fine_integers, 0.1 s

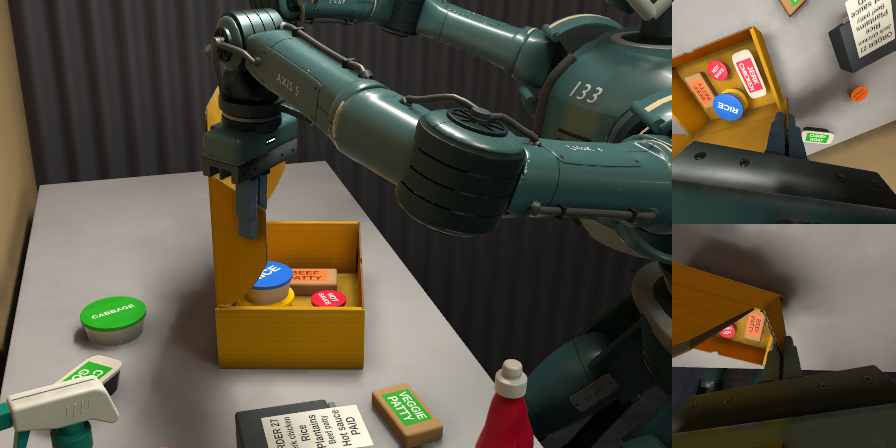R 507 -150 204, 5 3 -100, 50 -87 0, 2. L 505 151 204, 5 -3 -100, 49 87 0, 2. Base. Camera 399 991 577, 1 -91 -40, -100 -1 0
50692,-15005,20413,-30180,-8002,-927,207,50509,15086,20441,7882,29893,-199,206,0,0,0

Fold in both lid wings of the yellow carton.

50247,-14102,20515,-30803,-5365,-876,1,50083,14174,20443,5328,30449,-133,1,3,-13,-1
